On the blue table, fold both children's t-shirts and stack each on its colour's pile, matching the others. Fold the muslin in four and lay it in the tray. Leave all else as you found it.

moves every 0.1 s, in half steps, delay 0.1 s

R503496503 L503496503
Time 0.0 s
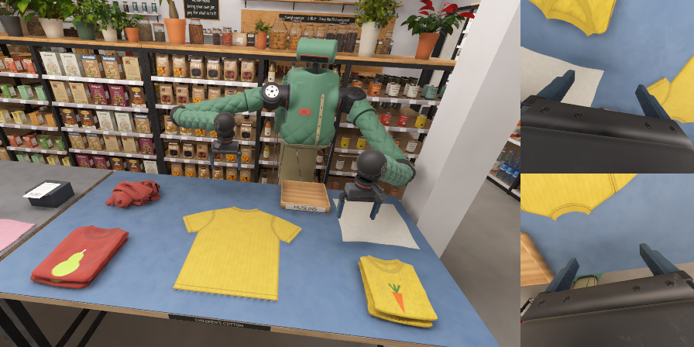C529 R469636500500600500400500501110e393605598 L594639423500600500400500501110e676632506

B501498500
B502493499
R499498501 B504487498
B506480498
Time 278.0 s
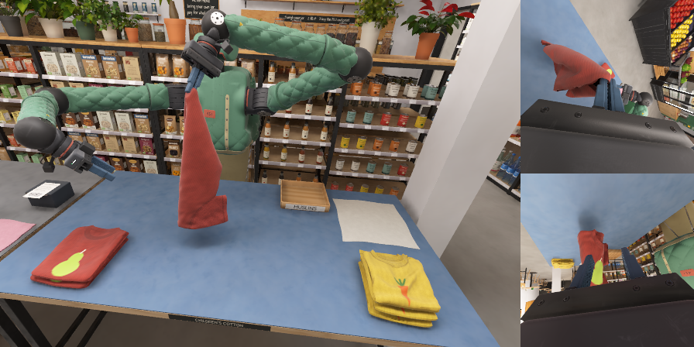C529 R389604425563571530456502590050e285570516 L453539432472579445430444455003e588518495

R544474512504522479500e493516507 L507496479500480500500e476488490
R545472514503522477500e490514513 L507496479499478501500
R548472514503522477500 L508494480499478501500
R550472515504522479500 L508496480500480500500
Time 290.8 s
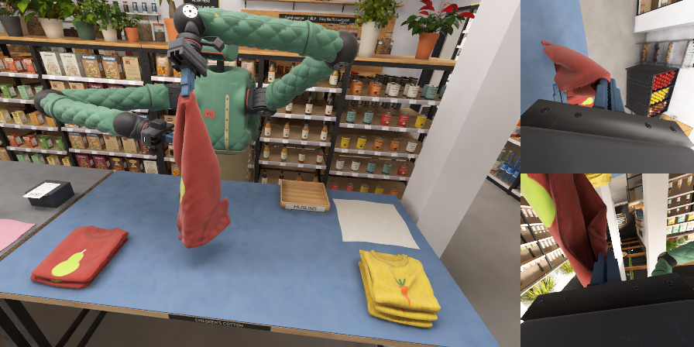C529 R449577430596513475526500597003e289571510 L456538414504579438463444426003e572507491

R500494506500500503500 L509496506500514500500
R497492509500500503500 L507496507500518500500
R496490510501500504500 L510496507500522500500
R496492510501498504500 L510496507500524500500
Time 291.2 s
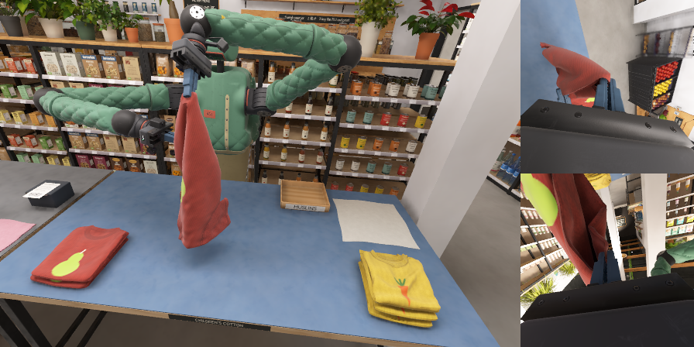C529 R448576431596516475525500597003e289569511 L457538414497579438455444431003e577510491

R493490510500498506500 L511498508501528501500e528528500
R492490511501500507500 L511498508501530501500e531530503
R492486511501500507500 L513496510500534500500e533534501
R492486511500498506500 L513496513500534500500
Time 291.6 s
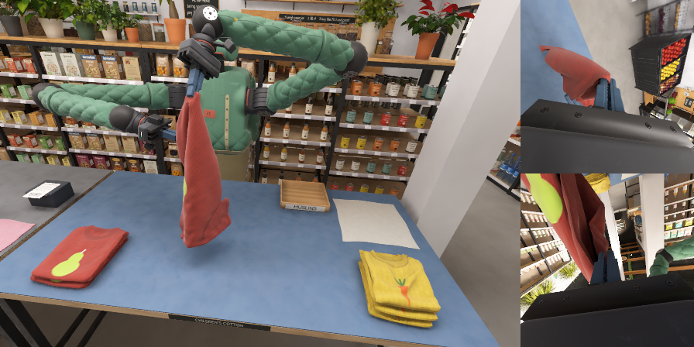C529 R446574433595520476524500597003e287562514 L459538416483579441440444443003e586516494

R492486511500498506500 L511496511499534501500
R490486510501498507500 L510498513499534501500
R490486510501498507500 L510498513500534500500
R490484510501500507500 L509496514500534500500
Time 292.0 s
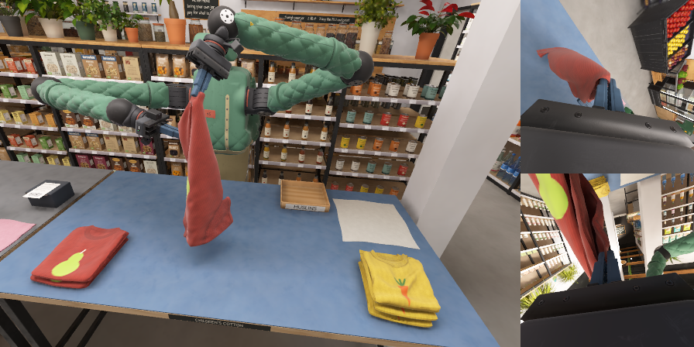C529 R444572434594524478523500597003e286559516 L461538418470578446429444458003e592522495

R492484509503500506500 L509496514500534500500e517532497
R492482509501498507500 L509496514500536500500e514530497
R492484509501498507500 L509498514499534499500
R490482507501498507500 L509498514496534499500
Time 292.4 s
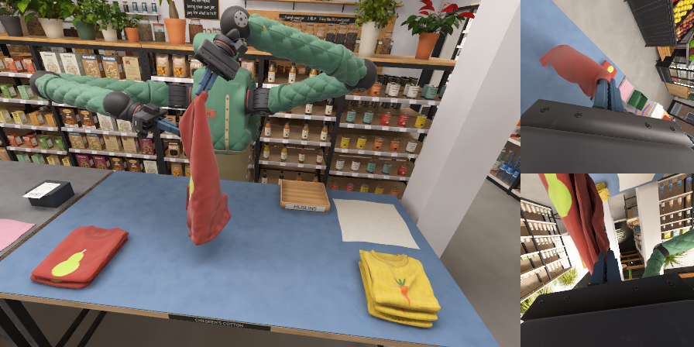C529 R442569436593529479522500598003e286552519 L463538420456579457420444480003e598530496

R489484509501498507500 L509498514491532497500
R487480507500498508500 L510498515489532497500
R490478507501498510500 L509496517487532496500
R490476507501498510500e508478497 L507498516486532494500
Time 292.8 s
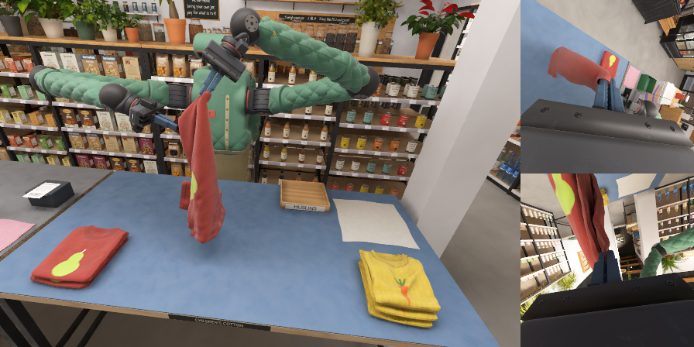C529 R439566437592535480521500598003e286547521 L465538423448577463416445504003e602535497

R490476507501496510500e508478497 L507500516484532496500
R489476506501496510500 L509502517484532496500
R490476504503498508500 L509500517487530496500e506520497
R490474504501498510500 L507500516487530496500e504520496
